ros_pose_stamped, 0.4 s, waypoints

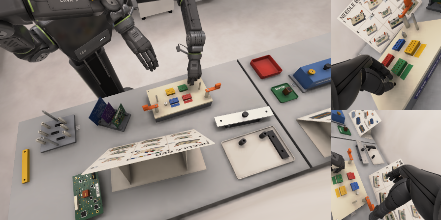R 473 39 343, 0 0 -100, 100 0 0, 81, tips 13 -10 103, 18 89 104, 3 90 105, -11 90 102, -24 88 86. L 549 222 88, 0 -1 -100, -64 76 -1, 6, tips 13 -30 104, 21 -46 106, 5 -50 105, -9 -36 47, -18 -35 43. Base. Camera 848 -222 794, -35 30 -89, 73 68 -7
right_pose: {position: {x: 0.4725, y: 0.0386, z: 0.3429}, orientation: {x: -0.708, y: -0.706, z: 0.001, w: 0.001}}
right_gripper: {position: 0.0806}
right_thumb: {thumb_x: 0.0125, thumb_y: -0.0103, thumb_z: 0.1033}
right_index: {index_x: 0.0178, index_y: 0.0890, index_z: 0.1043}
right_middle: {middle_x: 0.0033, middle_y: 0.0896, middle_z: 0.1053}
right_ring: {ring_x: -0.0106, ring_y: 0.0899, ring_z: 0.1022}
right_little: {little_x: -0.0237, little_y: 0.0878, little_z: 0.0858}
left_pose: {position: {x: 0.5490, y: 0.2219, z: 0.0880}, orientation: {x: 0.343, y: -0.939, z: 0.004, w: 0.003}}
left_gripper: {position: 0.0056}
left_thumb: {thumb_x: 0.0129, thumb_y: -0.0297, thumb_z: 0.1042}
left_index: {index_x: 0.0207, index_y: -0.0462, index_z: 0.1055}
left_middle: {middle_x: 0.0046, middle_y: -0.0497, middle_z: 0.1047}
left_ring: {ring_x: -0.0087, ring_y: -0.0362, ring_z: 0.0467}
left_little: {little_x: -0.0183, little_y: -0.0351, little_z: 0.0427}
base: {forward: 0.0000, left: 0.0000, turn_left: 0.000}

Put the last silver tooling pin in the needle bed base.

right_pose: {position: {x: 0.4725, y: 0.0388, z: 0.3429}, orientation: {x: -0.708, y: -0.706, z: 0.001, w: 0.000}}
left_pose: {position: {x: 0.5489, y: 0.2215, z: 0.0819}, orientation: {x: 0.343, y: -0.939, z: 0.004, w: 0.004}}
left_gripper: {position: 0.0000}
left_thumb: {thumb_x: 0.0129, thumb_y: -0.0378, thumb_z: 0.1015}
left_index: {index_x: 0.0199, index_y: -0.0437, index_z: 0.1046}
left_middle: {middle_x: 0.0044, middle_y: -0.0437, middle_z: 0.1017}
left_ring: {ring_x: -0.0088, ring_y: -0.0365, ring_z: 0.0463}
left_little: {little_x: -0.0179, little_y: -0.0347, little_z: 0.0435}
base: {forward: 0.0000, left: -0.0001, turn_left: 0.000}
